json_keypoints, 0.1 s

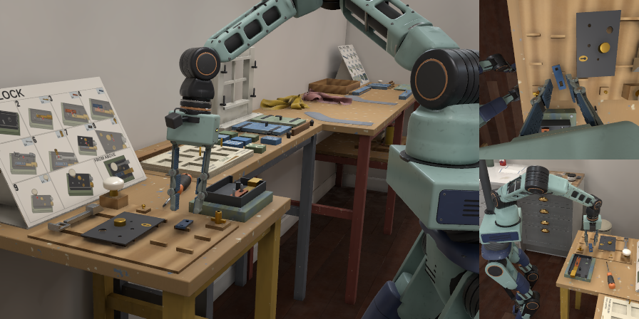R 507 -93 57, 7 14 -99, 98 -17 4, 35. Base. Camera 410 1008 429, -1 -97 -25, -100 0 4
{"arm": {"points": [498.6, -109.2, 175.7, 479.5, -87.8, 55.9, 533.9, -97.5, 58.3]}, "base": [0.0, 0.0, 0.000]}

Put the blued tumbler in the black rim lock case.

{"arm": {"points": [498.9, -110.2, 168.4, 480.5, -87.5, 48.8, 534.9, -97.2, 51.4]}}
